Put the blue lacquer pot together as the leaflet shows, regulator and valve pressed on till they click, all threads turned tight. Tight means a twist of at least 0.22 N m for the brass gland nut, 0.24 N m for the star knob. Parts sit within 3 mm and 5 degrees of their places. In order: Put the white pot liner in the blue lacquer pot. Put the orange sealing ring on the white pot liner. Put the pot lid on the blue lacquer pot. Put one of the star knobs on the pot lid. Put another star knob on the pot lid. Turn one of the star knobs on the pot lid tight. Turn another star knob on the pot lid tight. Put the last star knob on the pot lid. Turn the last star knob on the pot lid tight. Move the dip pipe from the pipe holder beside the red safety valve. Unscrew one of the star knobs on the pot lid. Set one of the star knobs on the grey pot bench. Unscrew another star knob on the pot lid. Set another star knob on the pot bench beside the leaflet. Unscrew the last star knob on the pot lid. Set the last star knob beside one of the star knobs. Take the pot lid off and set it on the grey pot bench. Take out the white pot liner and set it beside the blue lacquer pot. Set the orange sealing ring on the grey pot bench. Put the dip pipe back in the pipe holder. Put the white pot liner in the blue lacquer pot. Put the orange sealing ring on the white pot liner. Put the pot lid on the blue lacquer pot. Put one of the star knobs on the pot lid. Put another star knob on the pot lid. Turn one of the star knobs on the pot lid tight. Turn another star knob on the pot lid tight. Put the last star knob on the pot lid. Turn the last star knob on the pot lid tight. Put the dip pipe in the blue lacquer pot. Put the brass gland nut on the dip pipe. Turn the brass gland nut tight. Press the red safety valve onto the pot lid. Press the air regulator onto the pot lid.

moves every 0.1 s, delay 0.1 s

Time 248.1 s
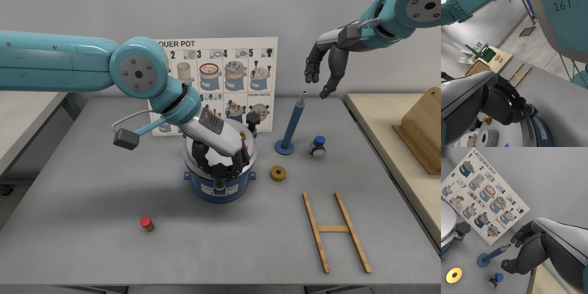C550 R550560345500600501484499599042t515518624i521575625m504575626e613517276 L497581304500600500406500534029t515475624i521431625m504432625e408530298 E500550

L499501501501555500500e543514515
L499501500501555500500t500485496i499513497
L500501501500551501500
L500501501500533501500
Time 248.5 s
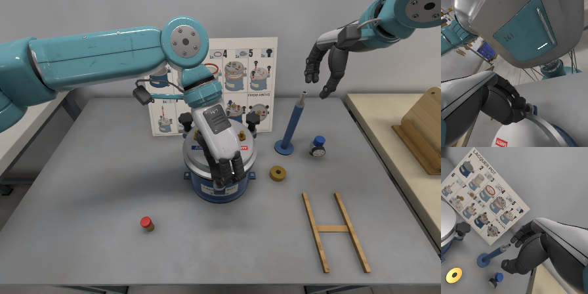C550 R550560345500600501484500599042t515518624i521575625m504575626e613517276 L497581304501600500458500591029t515475624i521431625m504432625e427536303 E500550

hold
hold
hold
Lt500488497i500509498m501504499
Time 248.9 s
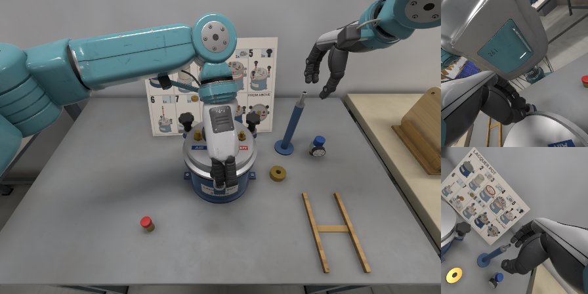C550 R550560345500600501484500599042t515518624i521575625m504575626e613517276 L497581304500600500476500597029t515475624i520431625m504432625e430536303 E500550

L499502500t500496499i500503499m500501499
L499501500t500501500i500499500m500499500
L500501500500499500500t500501500i500499500m500499500e498497500
L501500498500492500500t500502500i500498500m500498500e492496499
L502500496500485500500t500502500i500498500m500497500
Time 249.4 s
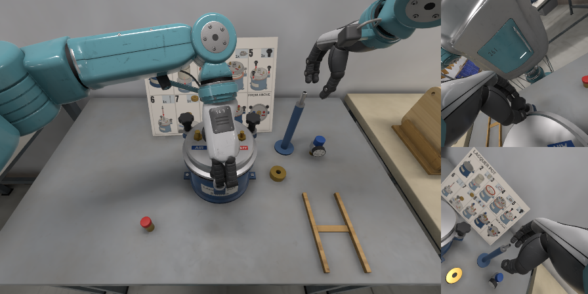C550 R550560345500600500484500599042t515518624i521575625m504575626e613517276 L497581304500600500471499596033t514478624i520429625m504430625e429534303 E500550

L503500494500481500500t500505500i500494500m500494500
L504501493500481499500t501510500i500490500m500489500
L505501494500480499500t502516499i500486500m500485500
L506500495499480500500t503520499i501484500m500483500e486496497
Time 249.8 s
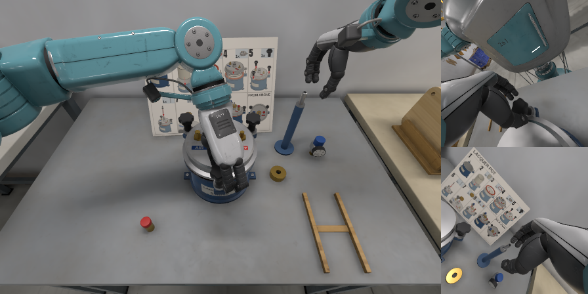C550 R550560345500600500484500599042t515518624i521575625m504575626e613517276 L499582302500600501446499584055t514489624i520419626m504419625e422535302 E500550

L506500497499480500500t502521499i501482500m500483500
L507500498500481499500t500511500m500487500
L507500499500481499500
L508500498500482500500t499498501
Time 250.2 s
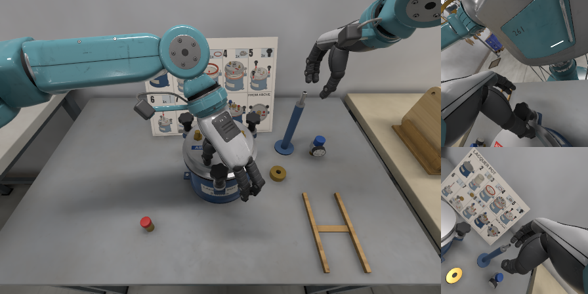C550 R550560345500600500484500599042t515518624i521575625m504575626e613517276 L502582300500600500424500565091t515507624i521402626m504402625e417533301 E500550

L507500498500488500500
L507500498
L512500502e511498503
L518500505e517497504
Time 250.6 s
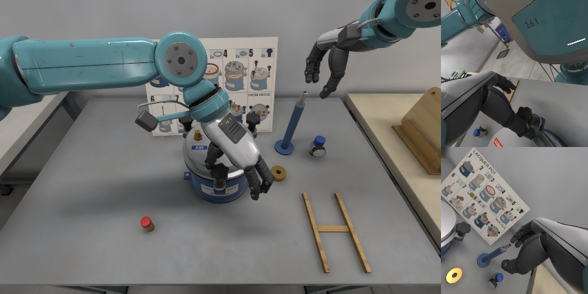C550 R550560345500600500484500599042t515518624i521575625m504575626e613517276 L505582300500600500418500557095t516511623i521401626m504401625e418532301 E500550

L522500499t499494501
L521500490t499491502
L512500481t501489502
L502500477t505489502
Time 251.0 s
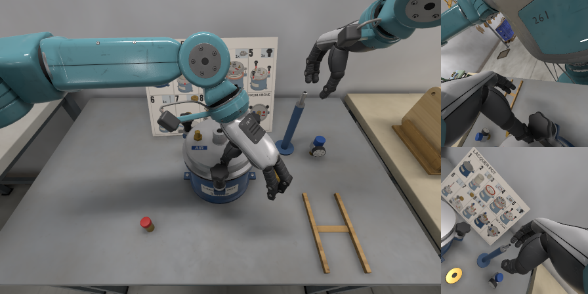C550 R550560345500600500484500599042t515518624i521575625m504575626e613517276 L513582297500600500418500558089t507505624i521401626m504401625e424531302 E500550

L490501480t508492502
L481501486t512497502
L477501498t512504501
L479501510t507508500e481499495
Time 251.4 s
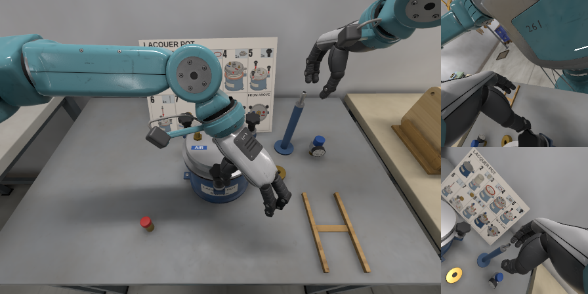C550 R550560345500600501484499599042t515518624i521575625m504575626e613517276 L506582293500600500418500557078t520494626i521401626m504401625e418531301 E500550

L487502519t503512498
L498501523t498512498
L509500520t494511498
L518499514t492507499
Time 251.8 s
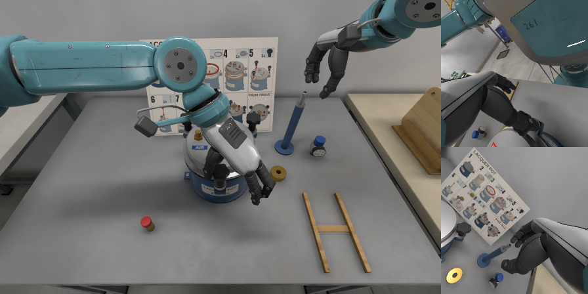C550 R550560345500600501484500599042t515518624i521575625m504575626e613517276 L505582300500600500417500556094t526510623i521401626m504401625e418532301 E500550

L522499502t488500500
L521500491t491494501
L514500481t492488503
L504500476t499485504e498494499
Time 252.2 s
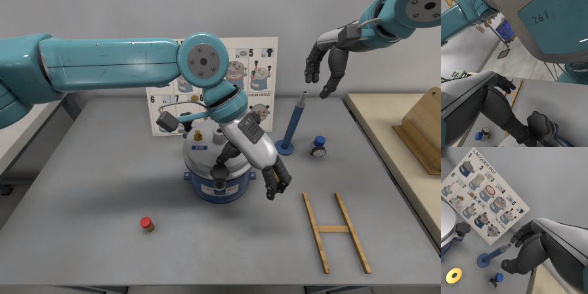C550 R550560345500600500484500599042t515518624i521575625m504575626e613517276 L512582298500600501418500557096t507514621i521401626m504401625e424532302 E500550

L491501478t506487504e487494497
L481501486t512492503
L476503497t515498502
L478502509t515507500
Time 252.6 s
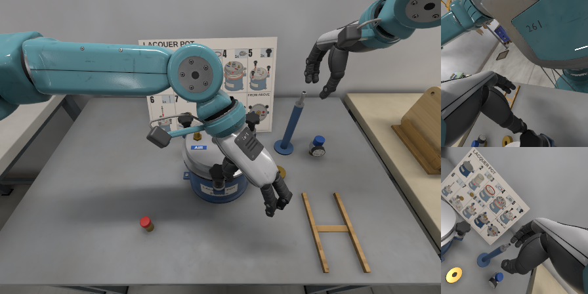C550 R550560345500600501484499599042t515518624i521575625m504575626e613517276 L507582292500600501418500558074t512490626i521401626m504401625e419530301 E500550

L486502519t509514499
L496502525t503518498
L508501522t496516498
L518501515t490511498
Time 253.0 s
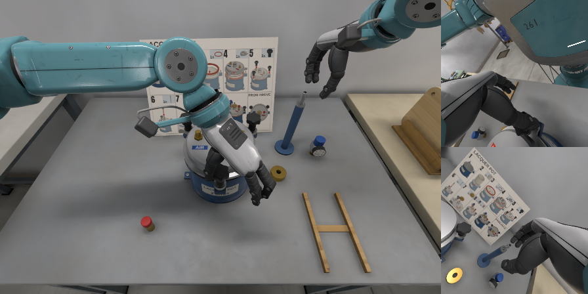C550 R550560345500600501484500599042t515518624i521575625m504575626e613517276 L506582300500600500417500556096t528513623i521401626m504401625e418532301 E500550

L522500503t488503499e521499505
L521500491t488495501e516494503
L513500481t492490503
L504500475t499489503
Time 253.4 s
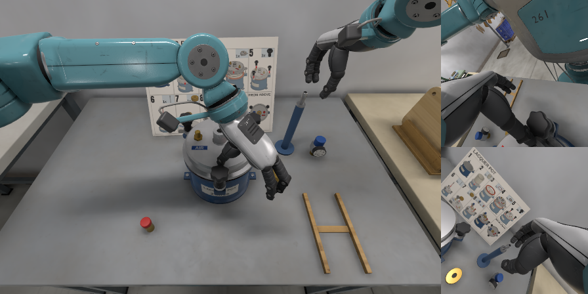C550 R550560345500600500484500599042t515518624i521575625m504575626e613517276 L512582298500600501418500557096t507514621i521401626m504401625e424531302 E500550

L491501478t506489503
L481501486t512492503
L476502496t517496503
L476503507t518506502
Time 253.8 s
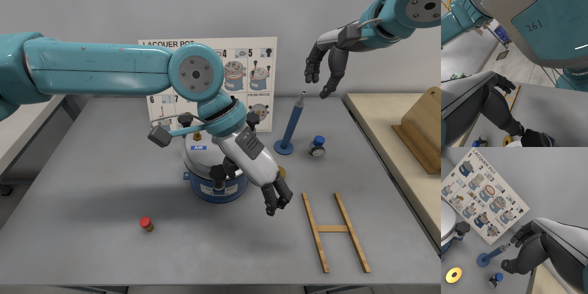C550 R550560345500600501484499599042t515518624i521575625m504575626e613517276 L508582292500600501419500558074t507490625i521401626m504401625e419530301 E500550

L484503519t516514500
L495503526t508521498
L508501523t499519497e511501503
L518500515t496514497e519499505
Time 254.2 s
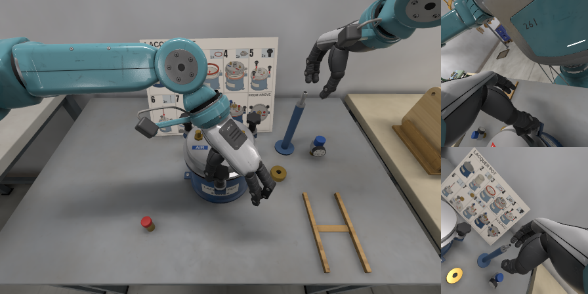C550 R550560345500600500484500599042t515518624i521575625m504575626e613517276 L506583300500600500417500557096t529512623i521401626m504401625e418532301 E500550

L522500502t493505499e521499505
L521500493t491497501e519500504
L515499491t491489504e511498502
Lt492483505
